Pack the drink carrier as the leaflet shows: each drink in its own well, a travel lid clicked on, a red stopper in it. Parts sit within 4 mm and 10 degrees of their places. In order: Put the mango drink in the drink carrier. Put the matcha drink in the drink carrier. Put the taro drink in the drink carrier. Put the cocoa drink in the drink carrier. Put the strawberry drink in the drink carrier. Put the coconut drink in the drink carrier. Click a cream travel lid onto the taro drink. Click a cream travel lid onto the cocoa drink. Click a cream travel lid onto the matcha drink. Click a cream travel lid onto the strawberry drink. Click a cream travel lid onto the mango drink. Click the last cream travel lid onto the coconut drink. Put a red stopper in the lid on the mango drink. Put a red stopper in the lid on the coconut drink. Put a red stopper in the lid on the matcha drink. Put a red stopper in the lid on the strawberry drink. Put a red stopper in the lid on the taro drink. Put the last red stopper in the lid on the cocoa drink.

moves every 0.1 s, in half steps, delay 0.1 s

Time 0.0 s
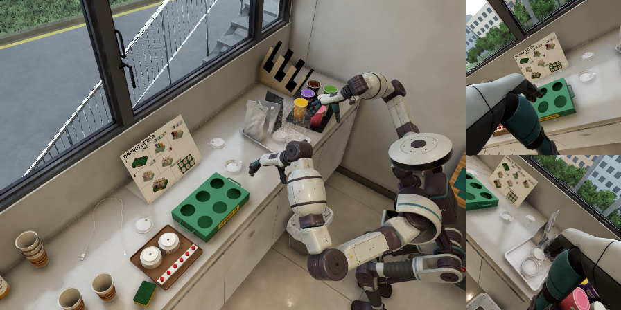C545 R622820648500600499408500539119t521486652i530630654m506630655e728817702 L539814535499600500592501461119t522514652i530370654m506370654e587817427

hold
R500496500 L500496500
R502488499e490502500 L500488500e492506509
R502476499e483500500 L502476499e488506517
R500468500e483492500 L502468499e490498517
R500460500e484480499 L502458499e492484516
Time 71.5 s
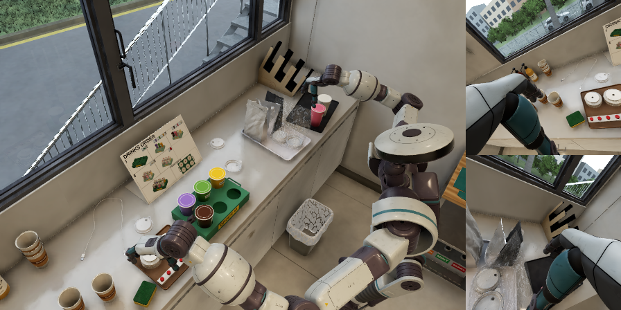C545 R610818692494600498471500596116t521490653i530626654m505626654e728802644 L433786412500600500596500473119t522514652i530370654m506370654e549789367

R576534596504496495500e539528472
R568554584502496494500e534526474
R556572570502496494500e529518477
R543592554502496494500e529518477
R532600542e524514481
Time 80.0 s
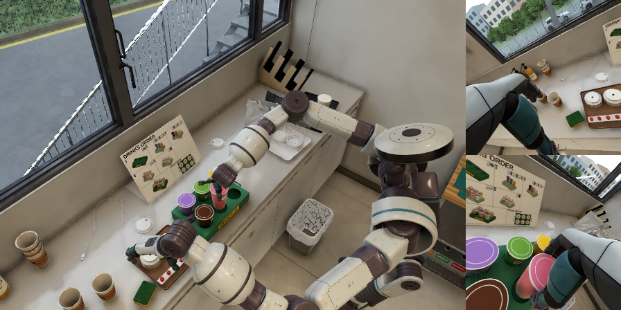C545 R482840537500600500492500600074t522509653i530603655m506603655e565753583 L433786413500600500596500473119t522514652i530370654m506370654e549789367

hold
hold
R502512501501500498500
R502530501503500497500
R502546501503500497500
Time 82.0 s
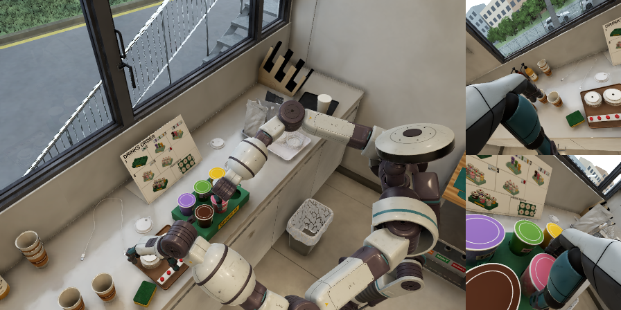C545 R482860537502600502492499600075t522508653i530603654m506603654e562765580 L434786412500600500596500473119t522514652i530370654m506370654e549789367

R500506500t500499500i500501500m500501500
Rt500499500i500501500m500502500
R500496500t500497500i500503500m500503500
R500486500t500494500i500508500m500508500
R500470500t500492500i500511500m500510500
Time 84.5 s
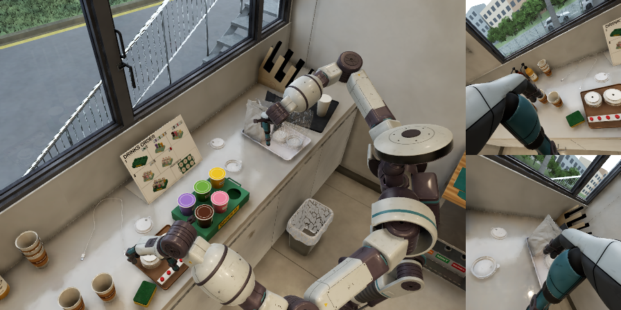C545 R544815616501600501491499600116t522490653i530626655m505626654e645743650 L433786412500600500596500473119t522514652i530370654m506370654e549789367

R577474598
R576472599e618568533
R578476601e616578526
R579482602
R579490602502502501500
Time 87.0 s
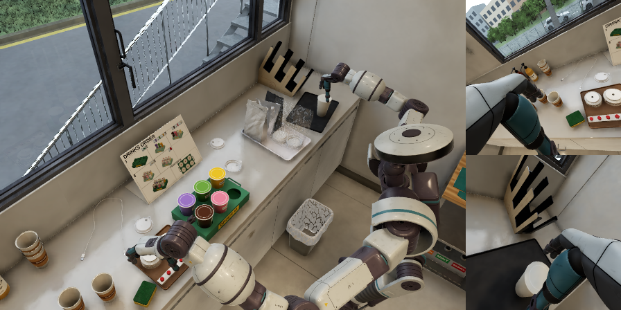C545 R643847740501600499492501600116t522490653i530626655m505626654e734806640 L433786412500600500596500473119t522514652i530370654m506370654e549789367

R502506507502500501500
hold
hold
R498514499t500502500i500498500m500498500
R498530499t500506500i500495500m500495500
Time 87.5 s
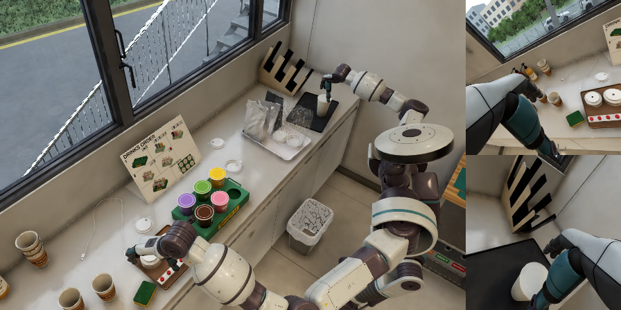C545 R644848742500600500491500600116t522490653i530626655m505626654e734806640 L433786412500600500596500473119t522514652i530370654m506370654e549789367

R498544499t500509500i500492500m500492500e503506497
R498548499t500510500i500491500m500490500e498510499
R500546500t500510500i500490500m500489500
R500536500t499505500i500496500m500495500
R501520498t500504500i500496500m500495500
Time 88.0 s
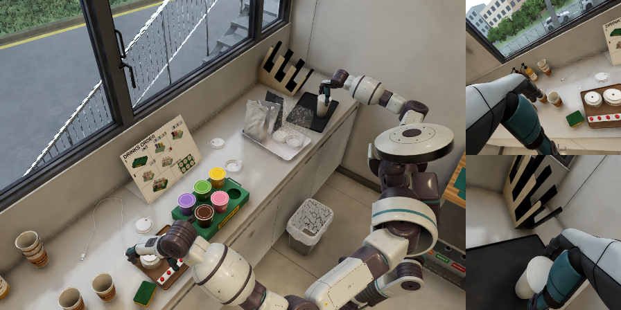C545 R644860741500600500491500600089t522504653i530612655m506613654e734806640 L433786412500600500596500473119t522514652i530370654m506370654e549789367

R500506500t500503500i500499500m500499500
Rt500509500i500496500m500498500
Rt500501500i500499500
Rt499500500m500498500
Rt500499500i500497500m500495500
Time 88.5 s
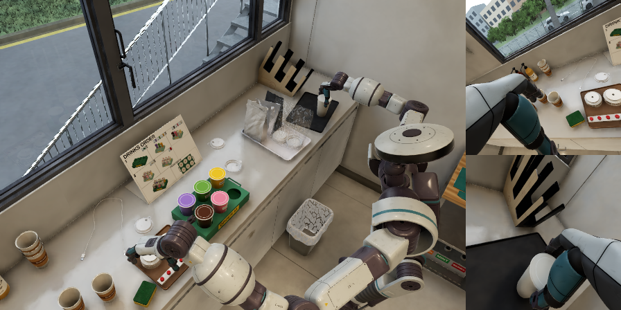C545 R644861741500600500491500600081t521508653i530609655m506610654e734806640 L433786412500600500596500473119t522514652i530370654m506370654e549789367

R502502501i500493500m500492500
Ri500491500m500495500
Ri500496500m500495500
Rt500504500i500499500m500499500
R498496499t500512500i500496500m500498500
R500478497t500518499i500492499m500496499e500502500
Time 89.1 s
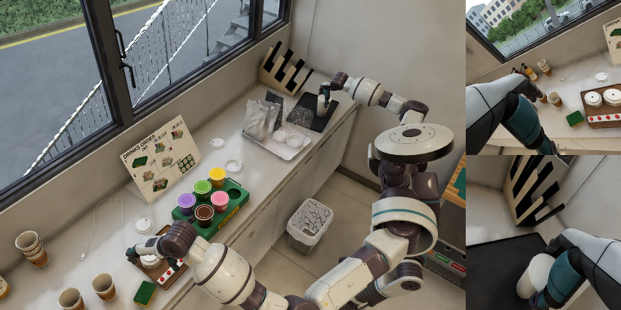C545 R644861741500600500492500600076t522508653i530604655m506604655e734806640 L433786412500600500596500473119t522514652i530370654m506370654e549789367

R498456496t501518499i500491499m500495499e500500500
R487426484t501518499i499488499m500492499e497494503
R474404468e495488506
R461398450e490488510
R449396437e484486513
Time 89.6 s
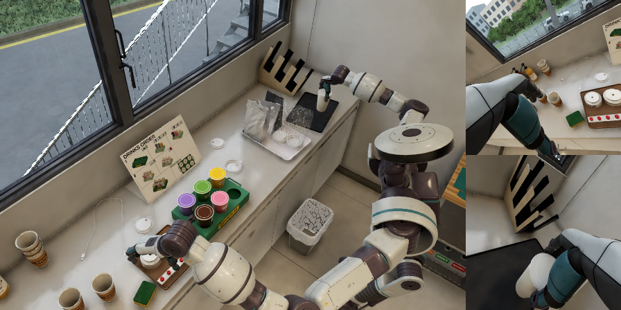C545 R639843736500600500492500600074t522510653i530604655m505604655e734805640 L433786412500600500596500473119t522514652i530370654m506370654e549789367

R444396430e478480518
R444398430e472476521
R446400430e468474523
R445400429e464470525
R442402426e457470527
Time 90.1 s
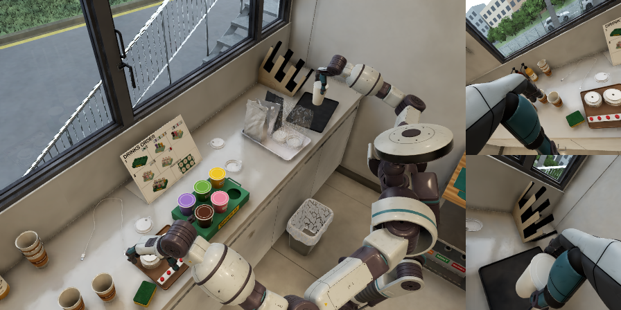C545 R625817717500600500492500600073t522510653i530604655m505604655e727800645 L433786413500600500596500473119t522514652i530370654m506370654e549789367

R437406422e453464529
R433416418e450458529
R429426413e442454530
R426436408e440450528
R424450404e437450526
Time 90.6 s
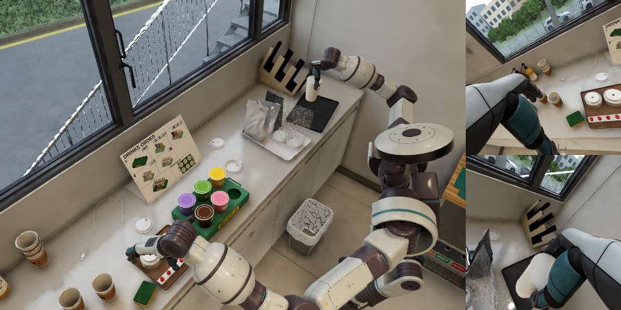C545 R608797696500600500491500600073t522510653i530604655m505604655e714789652 L433786412500600500596500473119t522514652i530370654m506370654e549789367

R421460398
R419472397
R418488396t499517499
R418496396
R418502396
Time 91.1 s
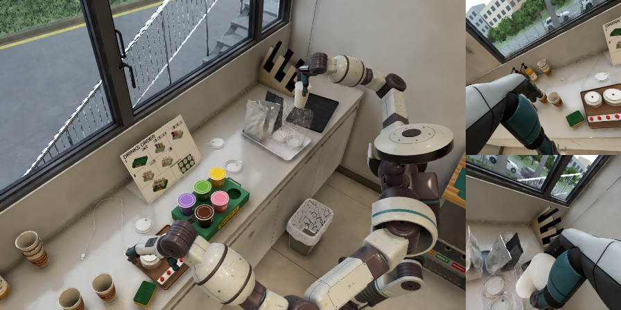C545 R586792669500600501492499600073t521510653i530604655m505604655e696775657 L433786412500600500596500473119t522514652i530370654m506370654e549789367

R419508397e415444505
R421512398e414442504
R422516399499500502500e408444499
R422522399e403450495
R422524399e397454490
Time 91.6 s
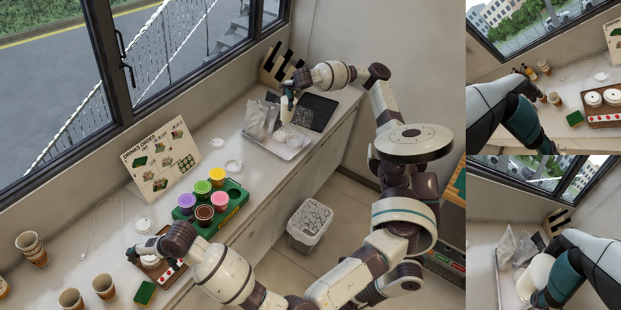C545 R565796642500600500492500600073t521510653i530604655m505604655e671761658 L433786412500600500596500473119t522514652i530370654m506370654e549789367

R422530399e389460484
R424534401e390464479
R424536401e389450468
R425536402e390426454
R427538403e391436449
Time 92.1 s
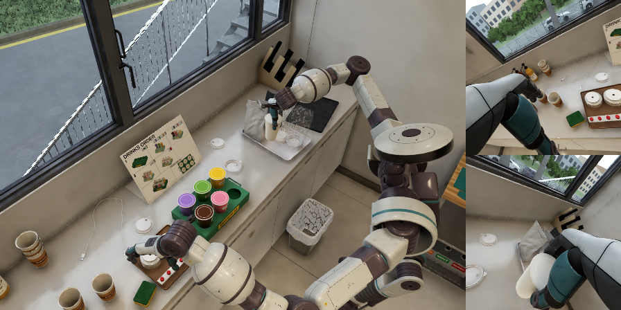C545 R544807615500600500492500600073t521510653i530604655m505604655e641747651 L433786413500600500596500473119t522514652i530370654m506370654e549789367

R425534402e387466448
R424536404e387484445
R424538404e386494440
R426540405e390504438
R423532402e395502429
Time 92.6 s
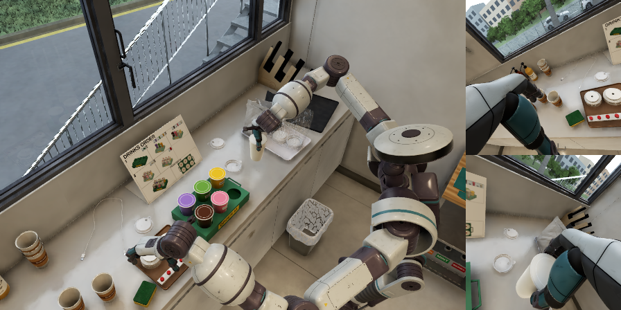C545 R523817589500600500492500600073t521510653i530604655m505604655e611743635 L433786413500600500596500473119t522514652i530370654m506370654e549789367

R427540403e399510427
R428542402e402516421 L501504498
R427536406e412518422
R432536413t502517499m501492498e422522425
R448540434e442524442
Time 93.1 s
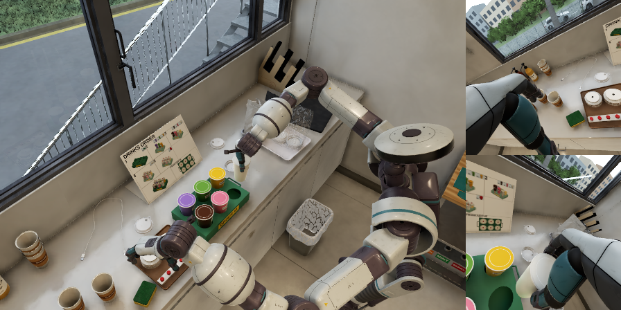C545 R504828564501600500492500600073t521510653i530604655m505604655e585747614 L433786412500600500596500473119t522514652i530370654m506370654e549789367

R468548458e459524458
R488552483
R498546496
R502526501
hold
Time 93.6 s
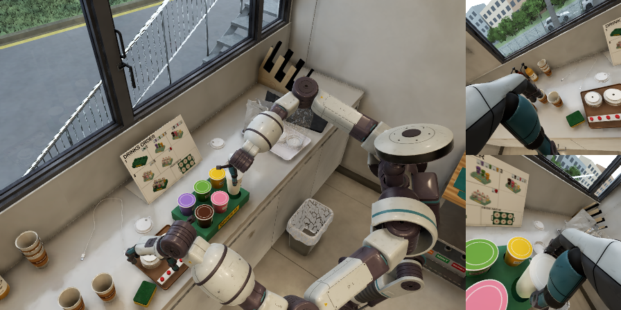C545 R499840558500600500492500600073t522510653i530604655m505604654e578754607 L433786412500600500596500473119t522514652i530370654m506370654e549789367

R502496501
hold
hold
Rt499517499
hold
R502494501
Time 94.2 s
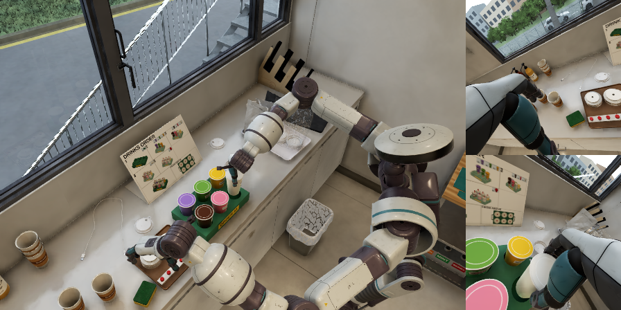C545 R499840558500600500492500600074t521510653i530604655m505604654e579754608 L433786412500600500596500473119t522514652i530370654m506370654e549789367

R502494501
hold
hold
hold
R498518499501500496500
R497540500504500495500
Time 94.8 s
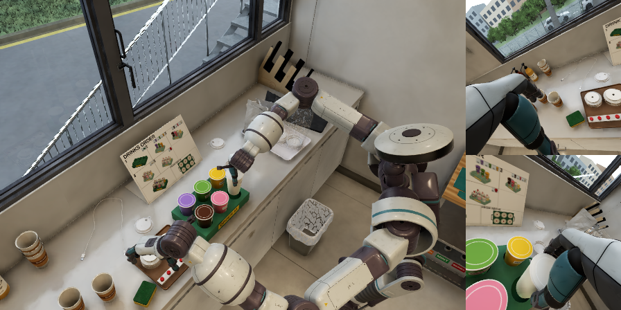C545 R499840559500600500492500600074t521510653i530604655m505604654e578754607 L433786412500600500596500473119t522514652i530370654m506370654e549789367

R498560499
R498566499501500498500
R500558500
R503544500
R503528500
